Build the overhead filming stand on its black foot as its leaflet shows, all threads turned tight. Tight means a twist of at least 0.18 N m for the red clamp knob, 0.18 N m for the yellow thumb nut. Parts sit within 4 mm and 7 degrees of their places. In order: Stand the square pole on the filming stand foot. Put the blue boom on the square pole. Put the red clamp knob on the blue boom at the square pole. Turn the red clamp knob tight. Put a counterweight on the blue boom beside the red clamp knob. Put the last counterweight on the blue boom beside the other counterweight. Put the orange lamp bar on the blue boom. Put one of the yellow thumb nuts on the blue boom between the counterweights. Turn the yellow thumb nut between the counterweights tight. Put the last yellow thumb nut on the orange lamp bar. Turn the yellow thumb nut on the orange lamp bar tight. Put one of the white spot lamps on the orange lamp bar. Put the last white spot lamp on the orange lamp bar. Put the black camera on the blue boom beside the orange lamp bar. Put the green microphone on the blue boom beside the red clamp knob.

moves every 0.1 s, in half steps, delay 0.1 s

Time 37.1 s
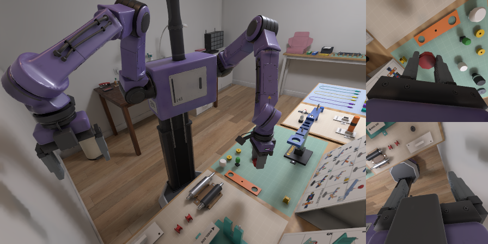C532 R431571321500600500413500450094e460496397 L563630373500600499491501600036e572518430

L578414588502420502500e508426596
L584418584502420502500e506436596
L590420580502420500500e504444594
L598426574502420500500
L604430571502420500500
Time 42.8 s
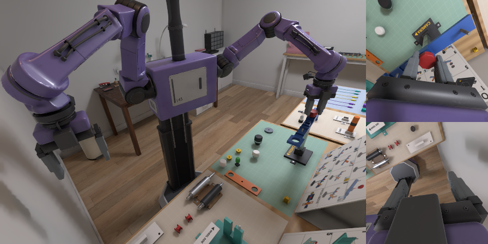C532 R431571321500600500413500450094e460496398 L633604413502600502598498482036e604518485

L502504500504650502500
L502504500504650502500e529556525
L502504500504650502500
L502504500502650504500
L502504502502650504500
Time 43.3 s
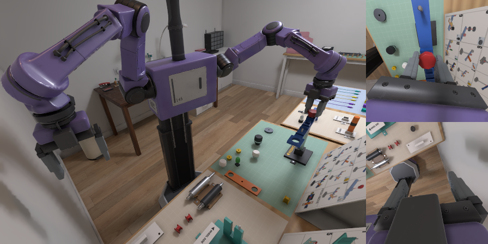C532 R431571321500600500413500450094e460496398 L633604413502600502535501406036e610529490

L502504502502650502500
L500504500502650502500e514542512
L500504500504650502500
L502504500504650502500
L502504500504650502500
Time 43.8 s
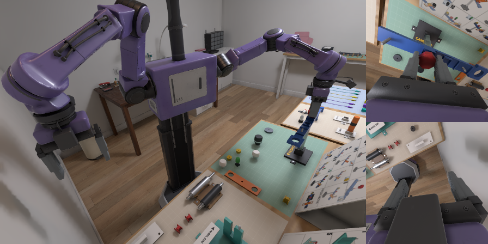C532 R431571321500600500413500450094e460496398 L633604413502600502438503421036e613537493

L502504500502650502500
L502504502502644502500
L502504502502606502500
L502504502500554500514
L502504500500482500500e502506498
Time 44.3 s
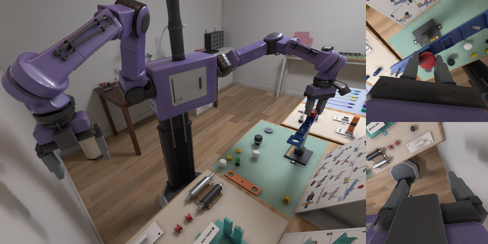C532 R431571321500600500413500450094e460496398 L633604413502600502400502500041e615541493

L500502500498424498500
L498500500498384498500
L498498500498366498500
L498498500498360498500
L500500500498358498500
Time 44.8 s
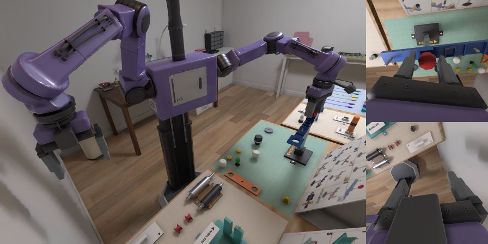C532 R431571321500600500413500450094e460496398 L633605413502600502416502446050e614540493

L502500500498358498500
L500500500498358498500e490472494
L500498500498358498500
L500498500498358496500
L500500500498358496500
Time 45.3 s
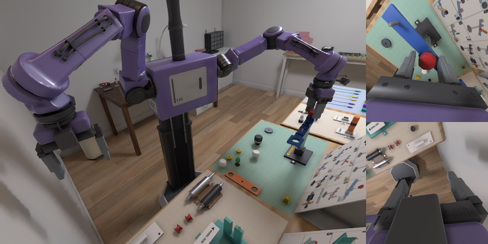C532 R431571321500600500413500450094e460496398 L633605413501600502498502400050e612534492

L500500500498358498500e482460486
L500500500496358498500
L500500500496358498500
L500498500498358498500e475452477
L500498502498358498500
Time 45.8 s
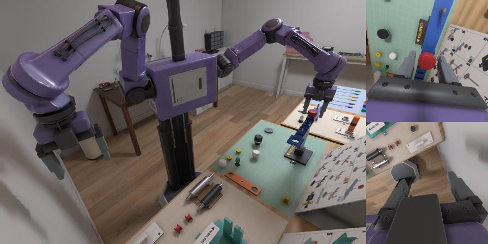C532 R431571321500600500413500450094e460496398 L633605413502600501582499443050e609526489

L500498500498358498500
L500500500498358498500e467450465
L500500500498358498500
L500500500498358498500
L502500500498358498500e457456455
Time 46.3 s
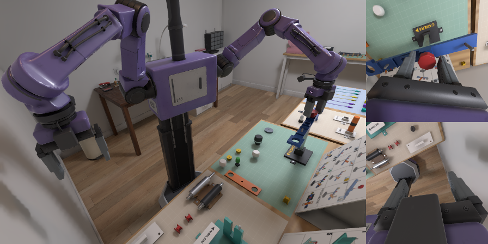C532 R431571321500600500413500450094e461496398 L633605413502600502593498537050e602516482

L502498500498358498500
L500498500496358498500
L500498500498358496500e453466451
L500500500498358496500
L500500500498358498500
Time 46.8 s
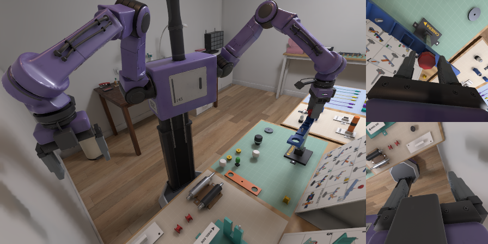C532 R431571321500600500413500450094e461496398 L633605413502600502521498598050e593507472

L500500500496358498500
L500498500496360498500
L500498500498360496500e453488445
L500500500498360498500
L500500500498358498500
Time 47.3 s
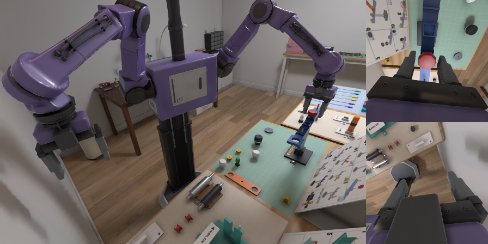C532 R431571321500600500413500450094e461496398 L633605413502600502430500572050e583503461

L502500500498366498500
L502500500498402498500
L500498500498444498500
hold
hold
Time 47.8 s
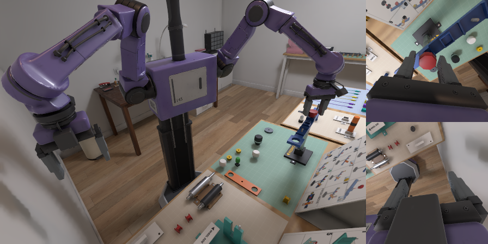C532 R431571321500600500413500450094e461496398 L633605413502600501400502509050e576503452

hold
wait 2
L498498498
hold
L500498500502500500460
L500498500502500500460
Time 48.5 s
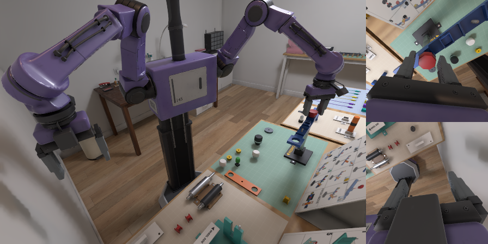C532 R431571321500600500413500450094e460496398 L633605412502600501400502507050e575503452

L500500500500500500462
hold
L500500500500508500500
L500500500502544500500
L500500500502586502500e529498535
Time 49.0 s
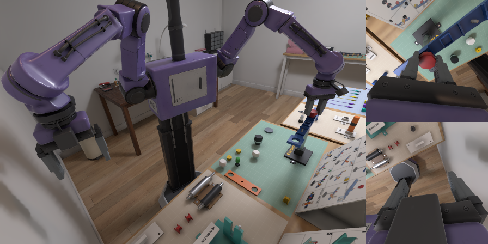C532 R431571321500600500413500450094e460496398 L633605412502600502400502510036e575503452

L500500500502618502500
L500500500502634502500
L500500500502638502500e549506559
L500500500502640502500
L500500500502642504500
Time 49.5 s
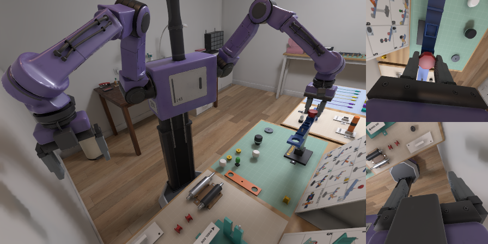C532 R431571321500600500413500450094e460496398 L633605413502600502439500579036e582503460

L500500500502642504500
L500500500502642504500e553526559
L500500500502642502500
L500500500502642502500
L500500500502642502500e551540555
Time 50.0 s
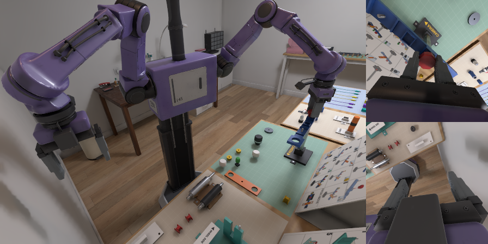C532 R431571321500600500413500450094e460496398 L633605413502600502532497595036e592506471

L500500498502642502500
L500500498502642502500
L500500500502640504500e545552545
L500500500502640504500
L500500500502640502500e541556539
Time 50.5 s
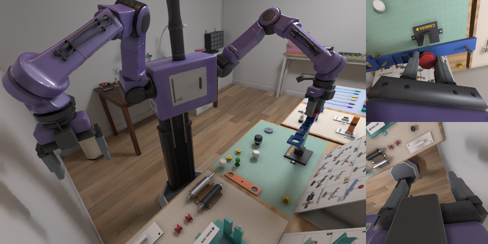C532 R432571321500600500413500450094e460496398 L633605413502600502596497526036e601514481

L500500500502642502500
L500500500502642502500
L500500500502642502500e529554527
L500500500504642502500
L500500500504642502500
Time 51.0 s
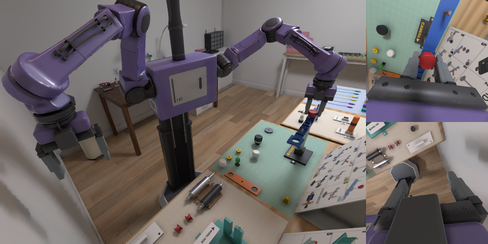C532 R431571321500600500413500450094e460496398 L633605413502600502576500434036e608525488

L500500500502642502500e522548517
L500500500502642502500
L500500500502642502500
L500500500502642502500
L500500500502642502500e512536508
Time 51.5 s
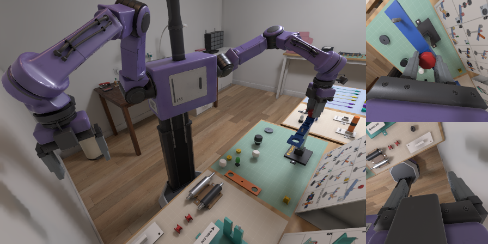C532 R432571321500600500413500450094e460496398 L633605412502600502487502401036e612534492

L500500500504642502500
L500500500504642502500
L500500500502642502500
L500500500502642502500
L500500500502636502500
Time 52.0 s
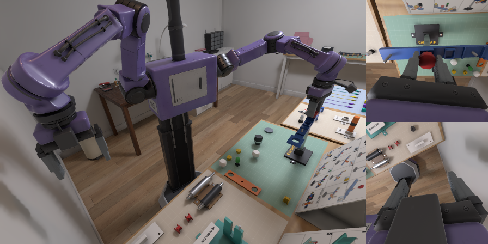C532 R431571321500600500413500450094e460496398 L633605412502600502411502455036e614540493

L500500500502600502500
L500500500502550500514
L500500500500480500500e502506500
L500500500498422498500
L500500500498382498500
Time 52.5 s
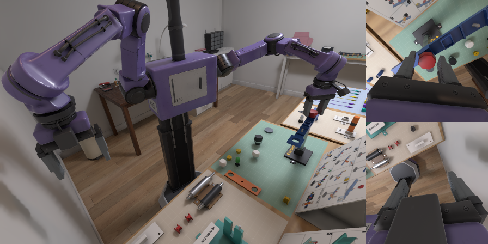C532 R431571321500600500413500450094e460496398 L633605412502600502400502495050e615542493

L500500500498366498500
L498500500498360498500
L500500500496358496500
L500498500496358496500
L500500502498358496500e490472494
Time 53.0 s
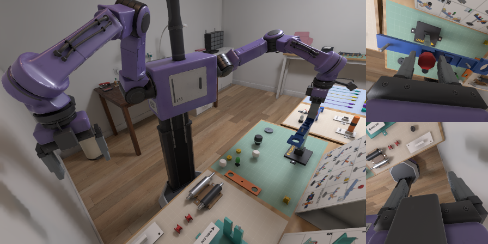C532 R431571321500600500413500450094e461496398 L633605412502600502443503418050e614538492

L500500502498358498500
L500500500498358498500
L500498500496358498500
L500498500498358498500e482458488
L500500500498358498500
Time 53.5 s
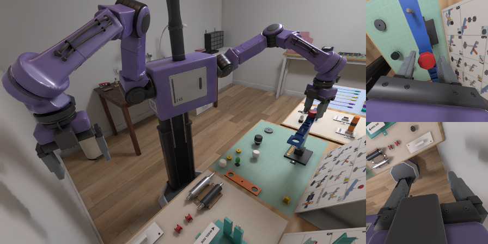C532 R431571321500600500413500450094e460496398 L633605412502600502537501407050e611531491

L500500500498358498500
L500500500498358496500e475452477
L500498500498358496500
L500498500496358498500
L500498502496358498500e467452469
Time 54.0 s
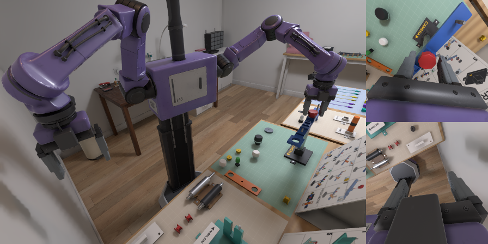C532 R431571321500600500413500450094e461496398 L633605412502600502598498479050e607522486

L500500502496358498500
L500500500498358498500
L500500500498358498500e459454455
L500498500498358498500
L500498500498358496500
